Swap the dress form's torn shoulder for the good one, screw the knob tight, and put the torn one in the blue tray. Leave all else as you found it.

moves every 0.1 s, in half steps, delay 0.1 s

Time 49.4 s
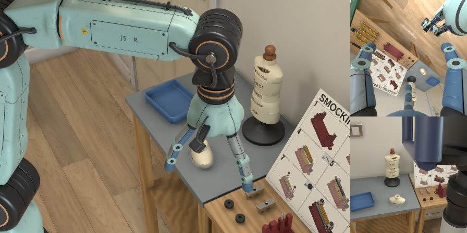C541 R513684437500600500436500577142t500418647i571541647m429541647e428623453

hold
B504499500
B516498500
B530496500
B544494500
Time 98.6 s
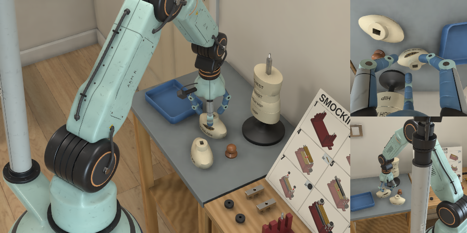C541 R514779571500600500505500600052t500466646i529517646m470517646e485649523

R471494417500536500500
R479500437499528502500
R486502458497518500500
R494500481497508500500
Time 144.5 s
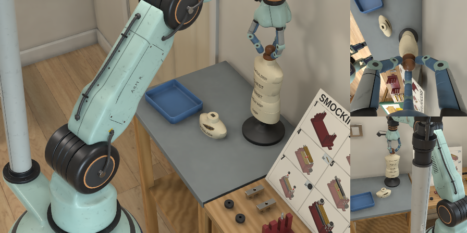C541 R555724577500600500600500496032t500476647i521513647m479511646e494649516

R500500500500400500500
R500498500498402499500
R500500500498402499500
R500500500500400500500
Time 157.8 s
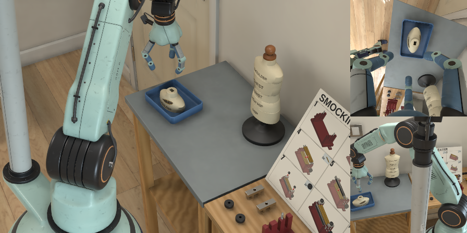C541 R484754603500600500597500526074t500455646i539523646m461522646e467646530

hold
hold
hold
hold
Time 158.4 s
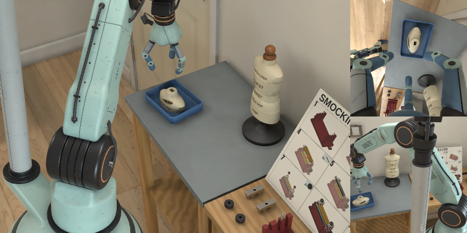C541 R484754603500600500597500526074t500455646i539523646m461522646e468646530

done
